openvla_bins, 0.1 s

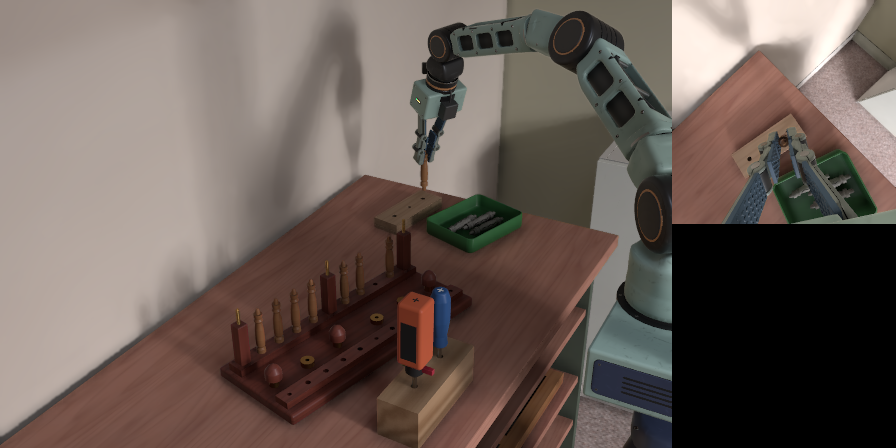R 192 -153 1925, -11 71 69, 88 -26 40, 13. Base. Camera 938, -4 -88 -48

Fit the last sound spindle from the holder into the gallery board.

129 127 125 129 159 145 12 128 128 128
